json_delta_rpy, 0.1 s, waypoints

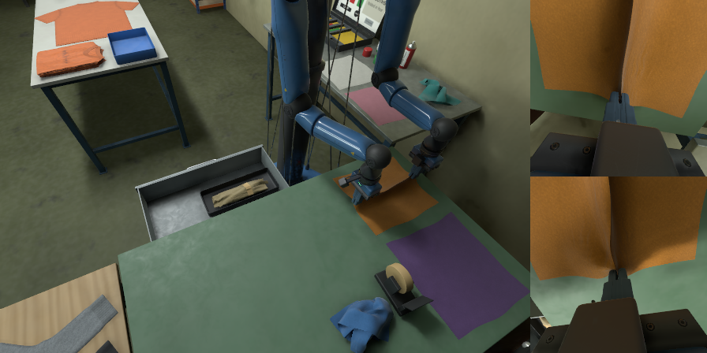R 464 -94 197, 2 0 -100, 100 3 2, 2. L 458 180 196, 2 0 -100, -100 -3 -2, 3. Base. Camera 813 -635 1007, -56 28 -78, 43 90 2

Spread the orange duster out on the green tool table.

{"right": {"position": {"x": -2.6, "y": -1.7, "z": 44.2}, "rotation": {"roll": -0.4, "pitch": 0.9, "yaw": 0.4}, "grip": 0.00}, "left": {"position": {"x": 1.4, "y": -0.9, "z": 44.5}, "rotation": {"roll": 0.1, "pitch": 1.0, "yaw": 0.0}, "grip": 0.06}, "base": {"forward": 0.2, "left": 0.0, "turn_left": 0.0}}
